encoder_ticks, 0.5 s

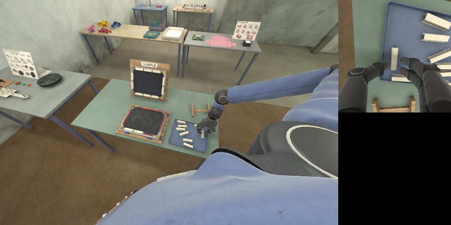R joints 77 80 -116 129 -57 -25 74, 407 -461 60, 2 3 -100, 53 84 4, 26, tips 0 -25 177, 15 24 178, -15 24 178. Torso joints 914. Base. Camera 122 -39 872, 56 -23 -80, -39 -92 0
2930,2961,723,3515,1398,1765,2886,26,0,-25,177,15,24,178,-15,24,178,914,0,0,2048

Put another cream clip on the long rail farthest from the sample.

2891,2942,714,3491,1447,1741,2872,15,0,-19,175,15,18,177,-15,19,177,914,0,0,2048
